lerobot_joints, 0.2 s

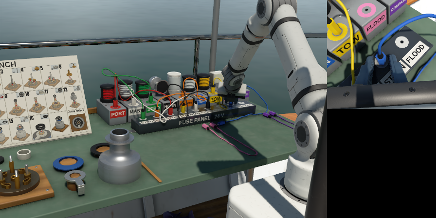R joints 15 43 98 -104 18 -57, 725 -252 911, 55 -46 -70, -65 -76 -1, 28. Torso joints 497. Camera -517 771 1429, 82 -46 -34, -48 -88 3
{"j1.pos": 15.4, "j2.pos": 43.2, "j3.pos": 98.1, "j4.pos": -103.9, "j5.pos": 17.9, "j6.pos": -57.2, "grip.pos": 26, "t1.pos": 497.3}

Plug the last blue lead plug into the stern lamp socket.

{"j1.pos": 15.6, "j2.pos": 38.8, "j3.pos": 102.8, "j4.pos": -103.7, "j5.pos": 16.7, "j6.pos": -57.2, "grip.pos": 26, "t1.pos": 497.4}
